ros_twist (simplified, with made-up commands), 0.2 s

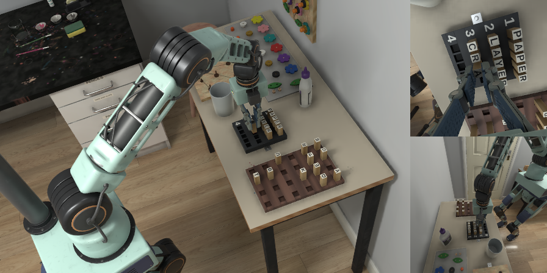R 562 158 72, -1 0 -100, 96 -27 -1, 13. Base. Camera 94 -621 1126, 23 60 -76, 83 -54 -17

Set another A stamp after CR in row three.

twist: {linear: {x: 0.005, y: 0.000, z: -0.022}, angular: {x: 0.00, y: 0.00, z: 0.00}}
gripper: {position: 0.007}
cmd_vel: {linear: {x: 0.000, y: 0.000}, angular: {z: 0.00}}
